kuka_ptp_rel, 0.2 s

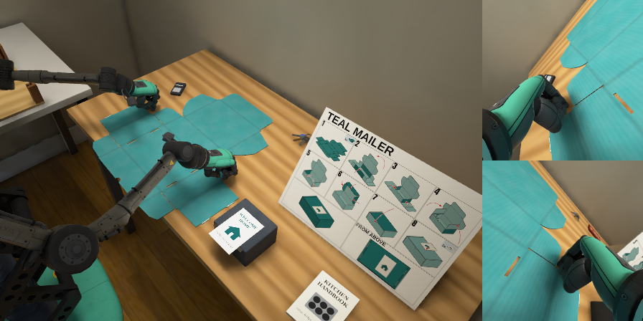R joints 42 27 -37 76 16 -56 25, 651 -223 14, 13 -13 -98, 99 7 12, 0, tips 21 44 80, 17 50 125, 6 43 74, -10 40 66, -22 38 60. L joints 47 33 -54 84 13 -63 49, 619 196 13, 11 15 -98, -99 -6 -13, 0, tips 21 -44 80, 18 -46 124, 7 -44 74, -10 -40 66, -22 -39 60. Torso joints 276. Base. Camera 277 -841 848, 40 56 -73, 82 -57 0

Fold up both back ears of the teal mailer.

R: PTP_REL {A1 -1.15, A2 -1.68, A3 -0.47, A4 2.58, A5 -3.71, A6 -3.26, A7 4.16}
L: PTP_REL {A1 -0.08, A2 2.56, A3 0.85, A4 -0.62, A5 3.14, A6 3.54, A7 -3.75}
